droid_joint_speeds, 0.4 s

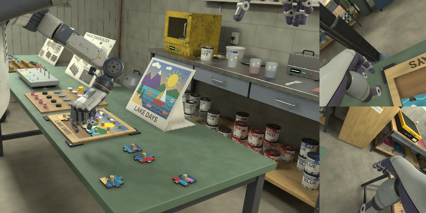R joints 110 17 -82 83 -106 91 -116, 607 -13 469, 0 0 -100, 100 0 0, 96, tips 15 -12 123, 21 106 124, 4 106 125, -13 107 122, -28 104 102. L joints 55 84 -86 101 -74 87 42, 281 448 64, -1 1 -100, 87 49 -1, 18, tips 15 -24 124, 15 -70 125, 6 -43 74, -10 -41 66, -21 -39 59. Torso joints 791. Camera 247 -568 478, 27 91 -31, 96 -26 7

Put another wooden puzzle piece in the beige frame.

[0.00, 0.00, 0.00, -0.01, 0.00, 0.00, 0.00, 0.00, 0.000, 0.000, 0.000, 0.000, 0.000, 0.000, 0.000, 0.000, 0.000, 0.000, 0.000, 0.000, 0.000, 0.000, 0.000, -0.07, -0.14, 0.07, 0.34, 0.23, -0.75, 1.28, 0.82, 0.000, 0.000, 0.000, 0.000, 0.000, 0.000, 0.000, 0.000, 0.000, 0.000, 0.000, 0.000, 0.000, 0.000, 0.000, -0.001]
